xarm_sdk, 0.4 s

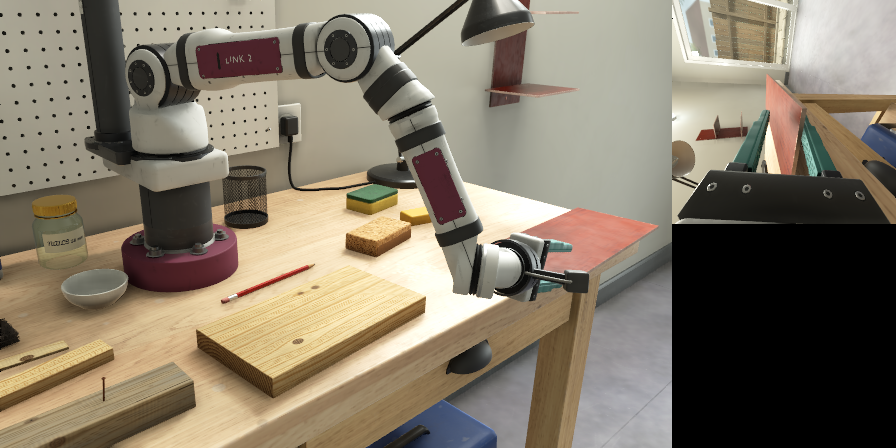R 379 -409 33, 95 9 -29, -28 -2 -96, 41. Camera -374 -789 381, 62 71 -34, 76 -66 0
arm.set_servo_cartesian([379.2, -408.7, 33.0, -106.6, 0.2, -84.9])
arm.set_gripper_position(441)

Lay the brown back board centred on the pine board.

arm.set_servo_cartesian([375.5, -409.6, 51.3, -98.2, 0.2, -84.9])
arm.set_gripper_position(3)
